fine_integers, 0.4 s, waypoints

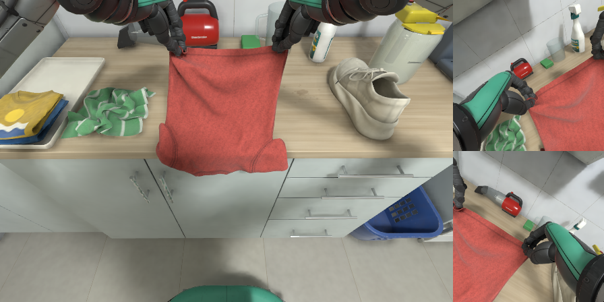R 559 -109 1074, 23 23 -95, 96 12 26, 0, tips 16 47 122, 24 53 125, 6 53 124, -10 43 56, -22 42 51. L 558 99 1077, 23 -24 -94, -96 10 -26, 0, tips 16 -40 124, 23 -52 125, 8 -53 125, -10 -43 56, -22 -42 51. Base. Head 0 46. Camera 130 0 1294, 61 0 -80, 0 -100 0
55886,-10917,107418,20100,23304,5029,0,1625,4692,12189,2377,5253,12473,569,5326,12440,-1001,4309,5589,-2167,4158,5114,55754,9918,107658,-20239,23205,-5251,0,1567,-3984,12366,2318,-5207,12503,760,-5279,12471,-995,-4270,5594,-2184,-4203,5068,0,0,0,11,8013

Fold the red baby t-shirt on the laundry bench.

58886,-10914,104418,20142,23244,5059,52,1754,6189,11491,2179,4372,12061,539,4500,11978,-1008,4273,5601,-2057,3995,5271,58754,9921,104658,-20281,23166,-5251,0,1780,-6071,11470,2075,-4146,12032,570,-4283,11943,-1046,-4130,5682,-2139,-4176,5087,-14,15,-2,87,8003
